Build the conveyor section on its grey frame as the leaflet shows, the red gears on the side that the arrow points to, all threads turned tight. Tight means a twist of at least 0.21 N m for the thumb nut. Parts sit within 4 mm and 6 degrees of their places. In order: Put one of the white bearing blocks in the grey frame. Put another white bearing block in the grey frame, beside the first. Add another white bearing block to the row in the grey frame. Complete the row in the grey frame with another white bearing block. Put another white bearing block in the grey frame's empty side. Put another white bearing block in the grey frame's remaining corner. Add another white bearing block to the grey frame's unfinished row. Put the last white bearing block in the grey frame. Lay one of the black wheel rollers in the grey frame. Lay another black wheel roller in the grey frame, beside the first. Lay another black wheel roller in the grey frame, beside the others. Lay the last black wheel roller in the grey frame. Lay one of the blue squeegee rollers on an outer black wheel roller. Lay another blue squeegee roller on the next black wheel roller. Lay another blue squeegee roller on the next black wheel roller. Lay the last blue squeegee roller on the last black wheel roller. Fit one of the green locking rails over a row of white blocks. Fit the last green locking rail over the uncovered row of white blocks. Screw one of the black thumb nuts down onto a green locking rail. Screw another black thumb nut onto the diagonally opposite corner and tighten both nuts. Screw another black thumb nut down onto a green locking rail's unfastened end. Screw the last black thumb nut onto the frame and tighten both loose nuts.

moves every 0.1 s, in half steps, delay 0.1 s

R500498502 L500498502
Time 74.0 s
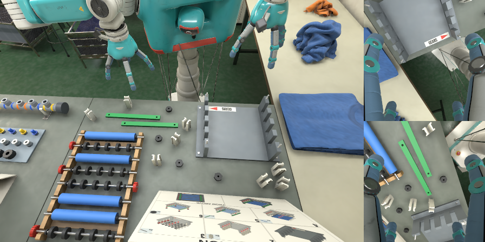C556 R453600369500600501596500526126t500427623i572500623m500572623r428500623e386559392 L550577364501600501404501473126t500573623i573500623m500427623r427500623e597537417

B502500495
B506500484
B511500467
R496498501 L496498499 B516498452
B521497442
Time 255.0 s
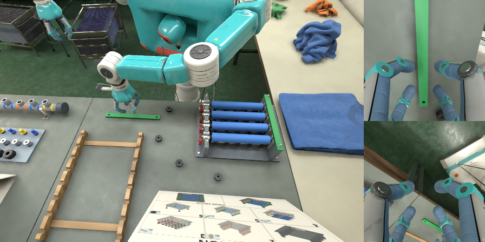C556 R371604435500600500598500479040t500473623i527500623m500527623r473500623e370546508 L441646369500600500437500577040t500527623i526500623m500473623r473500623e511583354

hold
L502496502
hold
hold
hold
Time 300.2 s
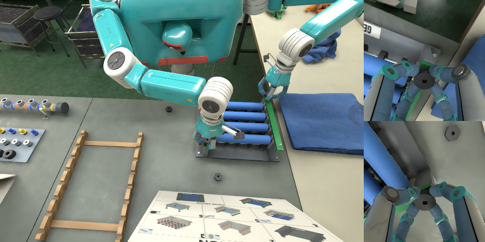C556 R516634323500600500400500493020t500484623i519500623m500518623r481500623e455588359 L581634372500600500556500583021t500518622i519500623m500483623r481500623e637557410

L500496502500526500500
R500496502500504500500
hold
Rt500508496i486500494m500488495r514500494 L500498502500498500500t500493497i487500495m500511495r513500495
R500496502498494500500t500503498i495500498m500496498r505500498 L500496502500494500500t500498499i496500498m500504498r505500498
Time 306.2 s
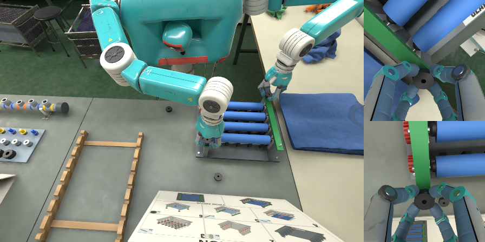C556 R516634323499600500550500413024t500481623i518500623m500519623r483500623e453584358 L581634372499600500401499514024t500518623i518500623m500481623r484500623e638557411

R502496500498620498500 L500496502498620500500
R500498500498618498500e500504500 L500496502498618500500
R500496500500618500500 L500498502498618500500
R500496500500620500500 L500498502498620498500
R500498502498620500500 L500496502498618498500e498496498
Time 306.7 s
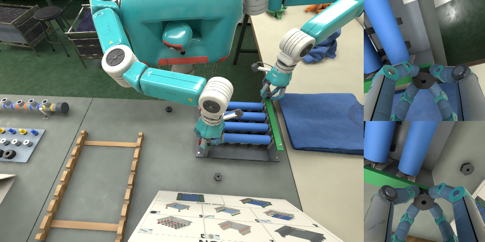C556 R516634323499600500443500418023t500482623i517500622m500519623r482500623e454586359 L581634372499600500470500595024t500518623i518500623m500481623r484500623e638557411

R500498502498620500500 L500496502500620498500
R500498502498618498500 L500498502500620498500m501517492
R500498502498610498500 L500498502498610500500m501517492
R500496502500568500500i487500493 L500496502500568500500m501517492
R502496502500524500500 L500496502500524500500m501517492
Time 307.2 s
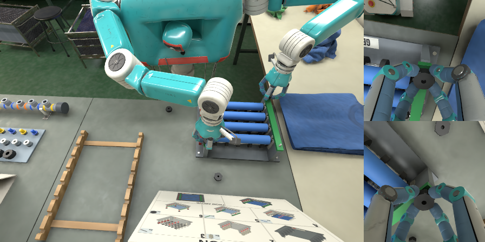C556 R516635322500600500401500513024t500481623i517500622m500519623r482500623e455589360 L581634372500600500571500570024t500518623i518500623m500481623r484500623e638557411

Lm501517492
Lm502517492
Rt500509496i489500495m499487494r513500494 Lt500491496i488500494m501513494r511500494
R502498502500494500500t500503499i496500499m500495499r504500499 L499496504500496500500t500497499i496500499m500504499r504500499
R502498502500490500500t500499500i501500500m500501500r499500500 L499496504500490500500t500501500i501500500m500499500r499500500
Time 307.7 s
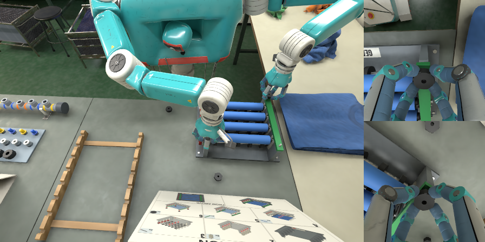C556 R516634322500600500403500523024t500481623i517500623m500519623r482500623e455590360 L581634372500600500578500563024t500518623i518500623m500481623r483500623e638557411

R502496502498488500500t500498500i502500500m500502500r498500500 L500496502500488500500t500503500i502500500m500498500r498500500
R502498500498480500500t500496500i503500500m500503500r497500500e496492498 L500496502500482500500t500504500i504500500m500497500r497500500
R500498500500442500500t500495500i504500500m500503500r496500500 L500496502500444500500t500505500i505500500m500496500r497500500e496494498
R500496502500404500500t500495500i506500500m500504499r494500500 L500498502500404502500t500505500i505500500m500495500r494500500
R500496502500386502500 L500498502500386502500i504500500m500497500
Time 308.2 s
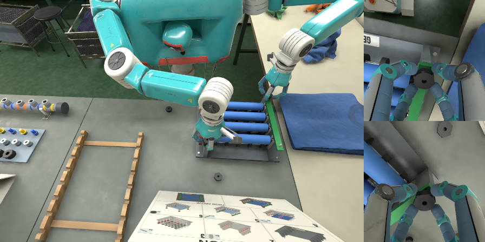C556 R516634322500600500401500489033t500477623i521500623m500523624r478500623e455588359 L581634372500600500553500585033t500523623i522500623m500477623r479500624e637556410

R500498502500382502500 L500498502502382500500r495500500
R500498502500382500500m500501500 L500496502502382500500r498500500
R498498500500382500500 L500496502500382502500e496498499
R498496500500382502500 L500498502500382502500
R500496502502382502500e498488500 L500498502502382502500
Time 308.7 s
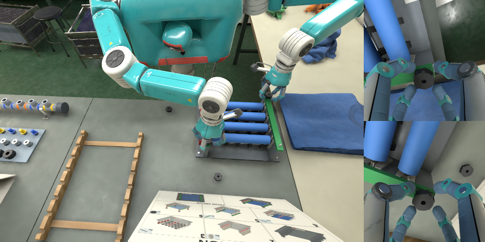C556 R516635322500600499466499406038t500474623i526500623m500526623r474500623e454586359 L581634372500600500447500585038t500526623i525500623m500475623r474500623e637557411

R500496502502382500500 L500498502502382502500
R500498502500382500500 L500496500502380500500
R500498502500380500500 L500496502502380500500e498496498
R500496502500380502500 L500498502502382500500
R500496502500382502500 L500498502500382500500
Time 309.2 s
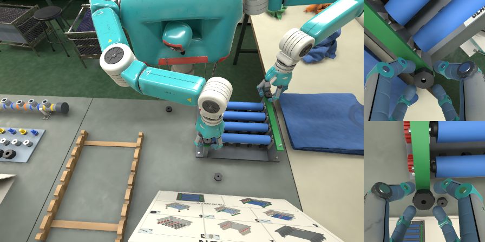C556 R516635322500600500570500428038t500474623i526500623m500526623r474500623e453584358 L581634372500600500401500489038t500526623i525500623m500475623r474500623e637557411

R500498502500382502500e498490498 L500498502500380500500
R500496502500380500500 L500498500500380502500
R500496502502380500500 L500496500502382502500e498496500
R500498502502382502500 L500496502502382500500
R500498502500382502500 L500498502502382500500
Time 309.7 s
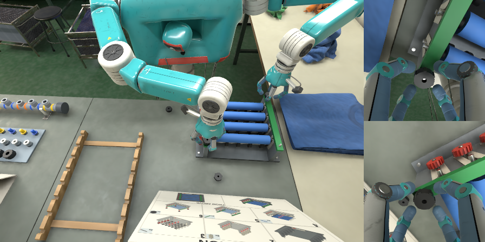C556 R516634323500600500595500532038t500474623i526500623m500526623r474500623e453582358 L581634372499600500466500406038t500526623i525500623m500475623r474500623e637557411

R500496502500380500500 L500498502502380502500
R500496500500382500500 L500498502500380500500
R500496502500382500500e500490498 L500498502500382500500e498496498
R502498502500382500500 L500498502502382502500
R500498502500382502500 L500496502502382502500
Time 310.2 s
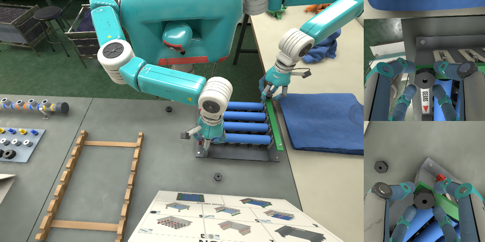C556 R516634323500600500513500599038t500474623i526500623m500526623r474500623e453581358 L581634372500600499570500429038t500526623i525500623m500475623r474500623e637557411

R500498502500380502500 L500498502502382500500
R500496502500382500500 L500498500502382500500
R500498502500390500500 L500498500502388500500e498494498
R500498502500430500500 L500496502500430500500
hold
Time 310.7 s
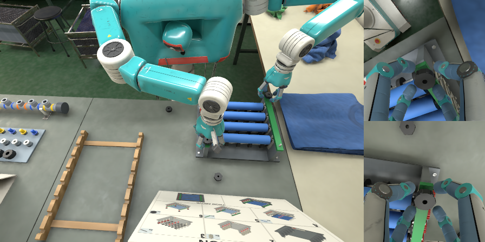C556 R516635323500600500421500561038t500474623i526500623m500526623r474500623e453580358 L581634372500600500597500526038t500526623i525500623m500475623r474500623e637557410

hold
hold
R500498500500504500500t500504500i496500500m500496500r504500500 L500498502500504500500t500496500i496500500m500505500r505500500
R500498500500510500500t500505500i495500500m500495500r505500500 L500498502500510500500t500495500r506500500
R500496502500512500500t500505500i495500500m500495500r505500500 L500498502500512500500i495500500m500506500r506500500
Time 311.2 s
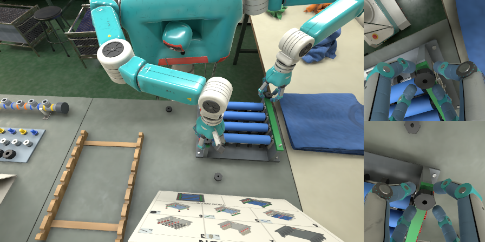C556 R516635323500600500419500559035t500476623i524500623m500525623r476500623e453580357 L581634372500600500596500528035t500524623i524500623m500476623r476500624e637556410

R500496502500520500500t500505500i495500500m500495500r505500500e500494500 L500498500500518500500t500495500i495500500m500506500r506500500
R500498502500556500500t500505500i495500500m500495500r505500500 L500498502500554500500t500495500i495500500m500506500r501500499
R500498502498596500500t500505500i499500500m500495500r505500500 L500498502498590500500t500495500i495500500m500506500
R500498502498614500500t500501499i497500499m500498499r503500499 L502498502498606500500t500497500i500500499m500501500
R500498502500618500500t500510495i484500492m500485493r515500493 L502498502498612500500t500492496i486500494m500514493r517500493
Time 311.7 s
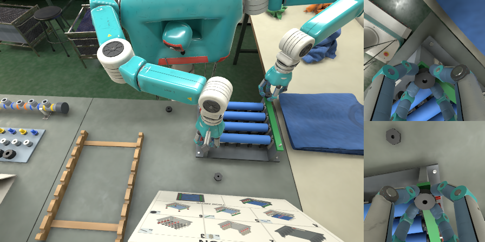C556 R516634323500600499461501592024t500482624i521500624m500520624r480500624e453580358 L581634372499600500597500477023t500518624i520500624m500482624r479500623e637556411

R500498502500618500500t500518489i472500484m500474484r526500484e504500501 L502498502498610500500t500485491i477500486m500524485r527500486
R500498500500620500500i474500485m500476486 L502496502498612498500t500483490i475500485m500526483r528500485
R500496502498618500500t500515491 L502496502498610498500t500482489i473500483m500528482r529500483e498496498
R502496502498620500500t500514492m500476486r524500486 L502496502498612500500t500480488i471500481m500530479r532500480
R502496502498618500500t500516490i472500483m500473483r527500483 L502496502498612500500t500478486i468500478m500532477r534500477
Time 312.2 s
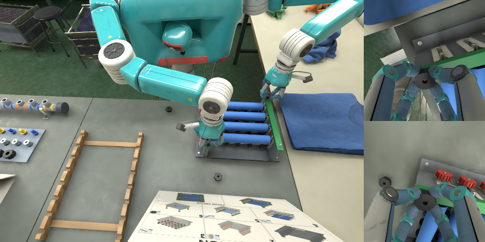C556 R516635322499600500566501575020t500485622i519500623m500518623r482500623e453581358 L581634372499600500529500404019t500516622i518500622m500484623r481500623e638557411

R502496502498618500500t500517490i471500482m500472482r528500482 L502496500498610498500t500481488i471500481m500529480r531500480
R502496502498620498500t500520488i468500479m500469479r531500479e498500498 L502496500498612498500t500479487i469500480m500530479r533500479
R502496500498618498500t500520487i467500477m500468478r532500478 L502494500498610500500t500478486i468500478m500532477r534500477e496492499
R502496500500618500500 L502494500498612500500t500480488i471500481m500529480r531500480
R502496500500618500500 L500496500498612500500t500478486i468500478m500532477r534500477
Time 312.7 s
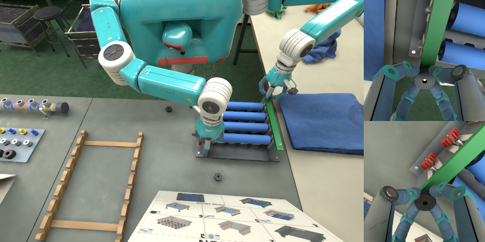C556 R516635323500600501596501473019t500485622i518500623m500518622r482500623e453582358 L581634372499600500431500428019t500516622i518500622m500484623r481500623e637557411

R502496500498618500500 L500496500498610500500
R502496500498618500500 L500494500498610500500t500481488i471500481m500529480r531500481
R500496498498620500500 L500494500498612500500t500485491i476500487m500523486r525500486
R500496498498620500500e500502500 L500494500498610500500e498496498
R500496498498620500500 L500494500498612500500
